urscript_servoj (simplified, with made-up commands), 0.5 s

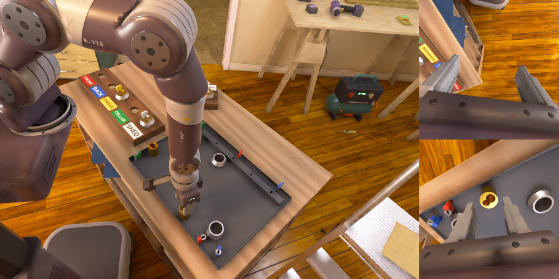R joints 106 42 40 98 -18 0 -18, -25 -480 887, 0 1 -100, 94 34 0, 45. L joints -24 11 24 116 0 30 24, 344 58 1101, 0 0 -100, 0 100 0, 94. Torso joints 852. Base. Camera -358 -466 1555, 64 -13 -76, -11 -99 7
right: servoj([1.8529, 0.7349, 0.6904, 1.7176, -0.3138, 0.0066, -0.3131])
right: rq_move(132)
left: servoj([-0.4236, 0.1838, 0.4240, 2.0161, 0.0025, 0.5167, 0.4212])
left: rq_move(0)
set_torso([0.852])
set_base([0.000, 0.000, 0.0000])

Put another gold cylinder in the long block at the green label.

right: servoj([1.8570, 0.7316, 0.7389, 1.6605, -0.3276, 0.0134, -0.3070])
right: rq_move(123)
left: servoj([-0.4244, 0.1842, 0.4241, 2.0161, 0.0006, 0.5164, 0.4237])
set_base([0.000, 0.000, -0.0001])
